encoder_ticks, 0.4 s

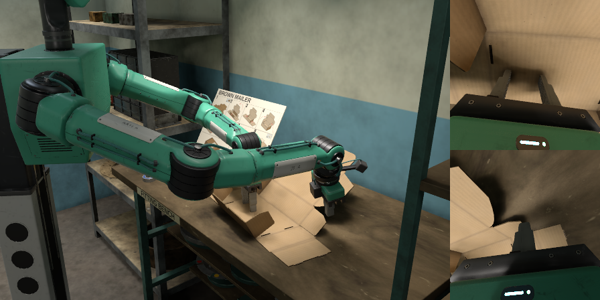R joints 73 29 -78 60 83 -68 20, 790 -207 91, 20 26 -94, 16 -96 -23, 0. L joints 64 15 -84 84 63 -86 85, 590 -1 15, 5 1 -100, 28 -96 0, 52. Torso joints 706. Base. Camera 431 -1245 669, 6 94 -35, 100 -7 -1
2877,2377,1162,2725,2996,1276,2273,0,2780,2217,1090,3000,2760,1072,3014,52,706,0,0,2048

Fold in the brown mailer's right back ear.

2873,2336,1165,2663,3002,1280,2225,0,2776,2217,1087,2996,2757,1078,3012,52,705,0,0,2048
